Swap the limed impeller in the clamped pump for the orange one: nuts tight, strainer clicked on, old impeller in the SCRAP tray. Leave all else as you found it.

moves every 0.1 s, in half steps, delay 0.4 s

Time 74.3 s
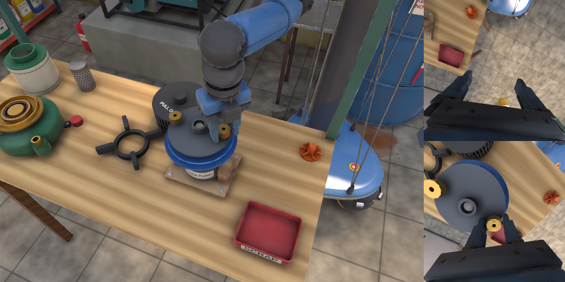C553 R501632356500600500596500527036e542591423 L590597320500600500599500485094e632563384

R500500500500612500500
R500500500500614500500
R500500500500614500500
R500498500500612500500
R501498501500612500500
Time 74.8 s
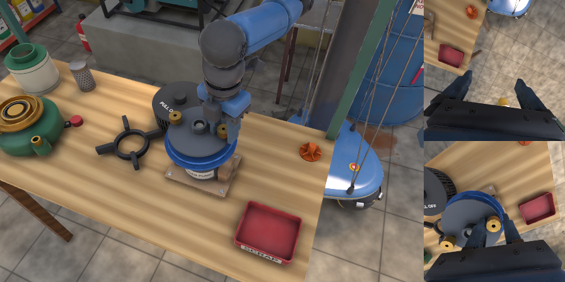C553 R501632356500600500571500429036e542591423 L590597320500600500599500485094e632563384

R501498501500612500500
R501500501500614500500
R500500500500614500500
R499500501500612500500
R499498501500612500500
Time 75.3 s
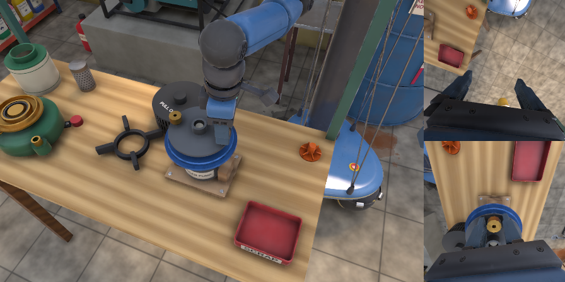C553 R501632356500600500472500404036e542591423 L590597320500600500599500485094e632563384

R500500500500614500500
R500500500500614500500
R501498501500604500463
R501498501500564500500
R500500500500524500500
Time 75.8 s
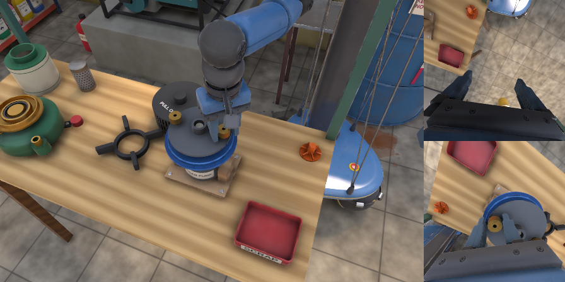C553 R501633356500600500402500479036e542591423 L590597320500600500599500485094e632563384

hold
hold
hold
hold
hold
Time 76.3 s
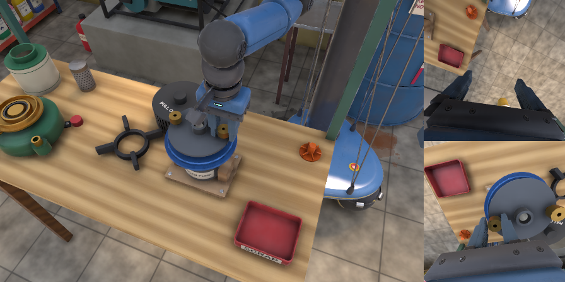C553 R501633356500600500408500540028e542591423 L590597320500600500599500485094e632563384

R503498500500452500500
R503498500500404500500
R503498500500388500500
R503498500500386500500
R503496500500386500500
R503496500500386500500
R503496500500386500500
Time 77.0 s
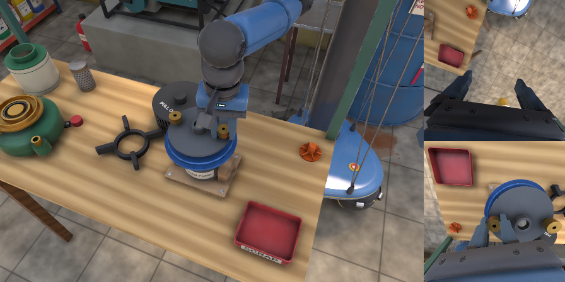C553 R501633356500600500400500505027e542591423 L590597320500600500599500485094e632563384

R503496500499386499500
R503494500499386499500
R501494499500386500500
R501494499500386500500
R501494499499388499500
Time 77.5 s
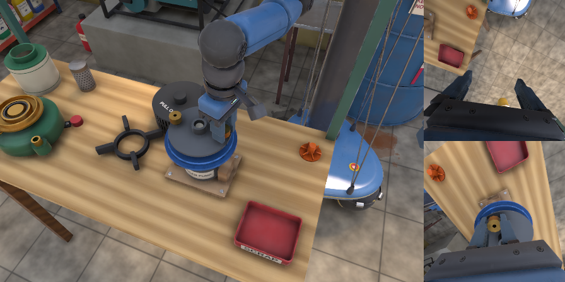C553 R501633356500600500447500415027e542591423 L590597320500600500599500485094e632563384

R503494500500388500500
R503492500500386500500
R503492500499386499500
R503492500500386500500
R503492500500388500500
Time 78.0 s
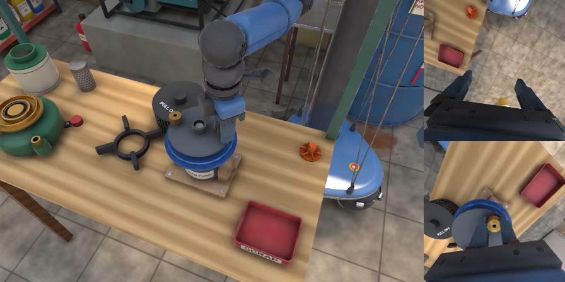C553 R501632356500600500549500413027e542591423 L590597320500600500599500485094e632563384

R501492499500388500500
R503490500500388500500
R503490500500386500500
R503490500500386500500
R503490500500388500500
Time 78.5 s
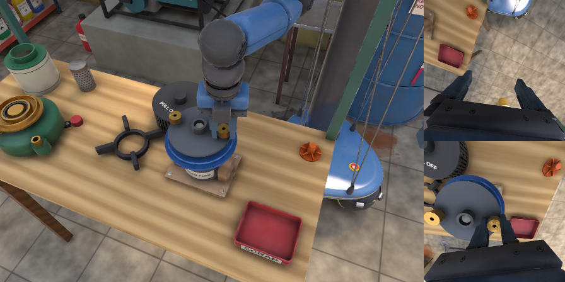C553 R501632356500600500600500491027e542592423 L590597320500600500599500485094e632563384

R503490500500388500500
R503488500500388500500
R503488500500386500500
R503488500500386500500
R503488500500386500500
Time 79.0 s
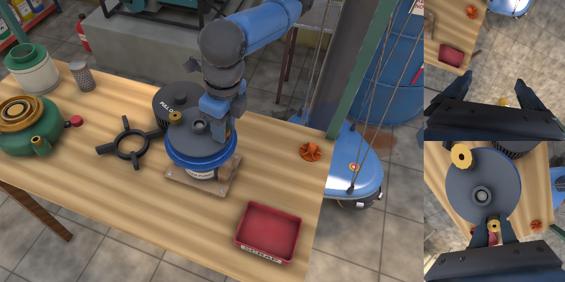C553 R501632356500600500547500588027e542592423 L590597320500600500599500485094e632563384

R503488500500394500500
R503488500500434500500
hold
hold
hold
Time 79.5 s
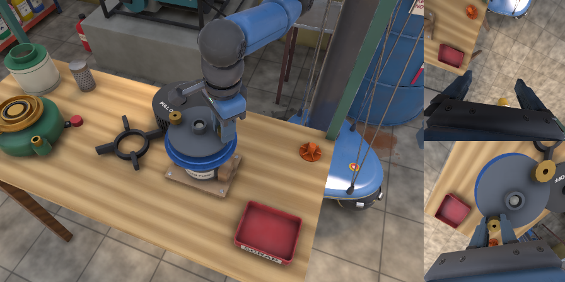C553 R501632356500600500445500583027e542592423 L590597320500600500599500485094e632563384

R503498503500500500500
hold
hold
hold
R501498501500500500500
hold
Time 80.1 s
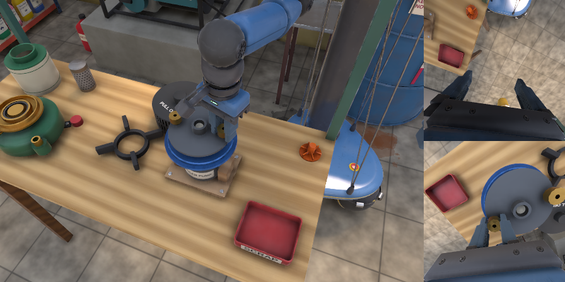C553 R501632356500600500423500564027e542592423 L590597320500600500599500485094e632563384

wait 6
R501498501500500500510
R501498501500500500509
hold
hold
hold
hold
R500500500500506500500
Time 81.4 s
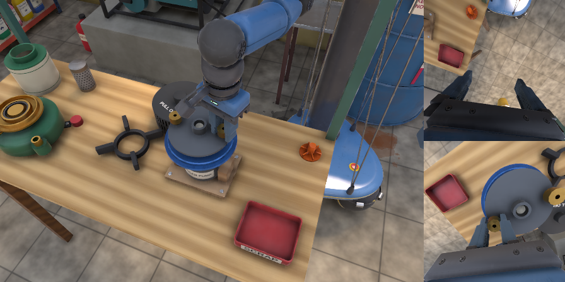C553 R501632356500600500423500564027e542591423 L590597320500600500599500485094e632563384

R500496500500542500500
R501490499500586500500
R501492499500606500500
R500496500500610500500
R500500500500610500500
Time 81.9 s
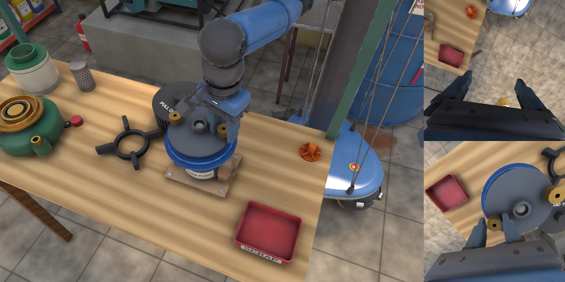C553 R501632356500600500424500565036e542591423 L590597320500600500599500485094e632563384

R500500500500610500500
R501500501500610500500
R501500501500610500500
R500500500501610499500
R500500500501610499500
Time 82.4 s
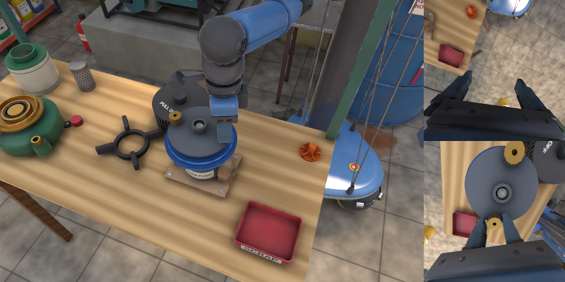C553 R501631356500600500497500600036e542591422 L590597320500600500599500485094e632563384

R500500500500610500500
R500502500500610500500
R500500500500610500500
R499500501500610500500
R500500503500610500500
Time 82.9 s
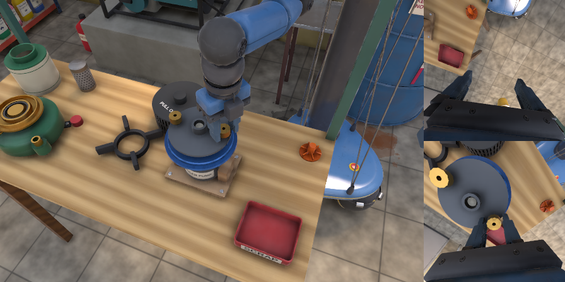C553 R501631356500600500590500544036e541591422 L590597320500600500599500485094e632563384

R501500501500610500500
R500500500500610500500
R500500500500610500500
R500500500500610500500
R501500501500610500500
